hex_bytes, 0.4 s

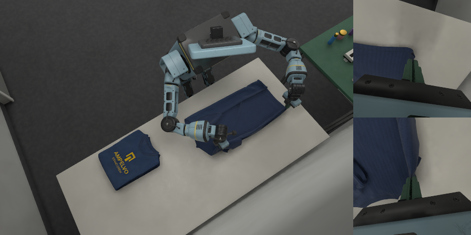R 195 1526 388, 7 99 -11, 50 -13 -86, 3. L 668 1552 660, 6 99 -11, 50 -13 -86, 3. Base. Camera 1623, -5 93 36, 100 5 0

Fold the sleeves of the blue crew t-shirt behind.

7F264578E7127FE818F287F769F7A26D8817801F3C800800800
